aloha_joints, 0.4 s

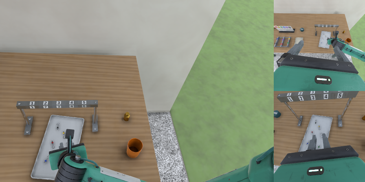R joints 10 -5 -21 94 -42 -80 -122, 617 -168 128, 57 -46 -68, -63 -78 1, 22. L joints 46 34 -34 125 -121 80 2, 566 88 458, 49 -60 -63, -83 -54 -14, 110. Torso joints 837. Camera 327 65 902, 21 -61 -77, -85 -50 16
[0.812, 0.601, -0.595, 2.177, -2.107, 1.395, 0.028, 1.00, 0.183, -0.095, -0.369, 1.634, -0.729, -1.401, -2.127, 0.20, 0.837]

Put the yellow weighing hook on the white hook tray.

done
